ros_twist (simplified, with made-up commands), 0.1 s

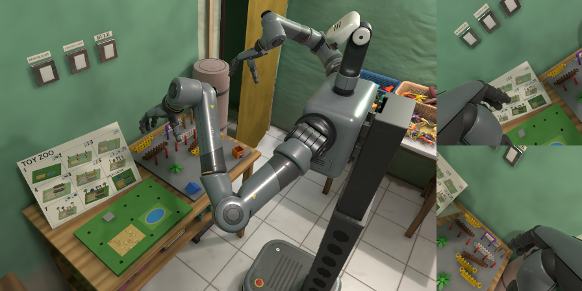R 467 -130 484, 0 0 -100, 100 0 0, 96, tips 17 -13 122, 29 106 123, 6 107 125, -18 107 121. L 500 344 473, 0 0 -100, -100 0 0, 96, tips 17 13 122, 29 -106 123, 6 -107 125, -18 -107 121. Base. Camera -82 958 1107, 40 -66 -64, -84 -54 3

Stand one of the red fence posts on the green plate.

right_twist: {linear: {x: 0.000, y: 0.000, z: 0.000}, angular: {x: 0.00, y: 0.00, z: 0.00}}
right_gripper: {position: 0.096}
right_thumb: {thumb_x: 0.000, thumb_y: 0.000, thumb_z: 0.000}
right_index: {index_x: 0.000, index_y: 0.000, index_z: 0.000}
right_middle: {middle_x: 0.000, middle_y: 0.000, middle_z: 0.000}
right_ring: {ring_x: 0.000, ring_y: 0.000, ring_z: 0.000}
left_twist: {linear: {x: 0.000, y: 0.000, z: 0.000}, angular: {x: 0.00, y: 0.00, z: 0.00}}
left_gripper: {position: 0.096}
left_thumb: {thumb_x: 0.000, thumb_y: 0.000, thumb_z: 0.000}
left_index: {index_x: 0.000, index_y: 0.000, index_z: 0.000}
left_middle: {middle_x: 0.000, middle_y: 0.000, middle_z: 0.000}
left_ring: {ring_x: 0.000, ring_y: 0.000, ring_z: 0.000}
cmd_vel: {linear: {x: -0.012, y: 0.000}, angular: {z: -0.13}}
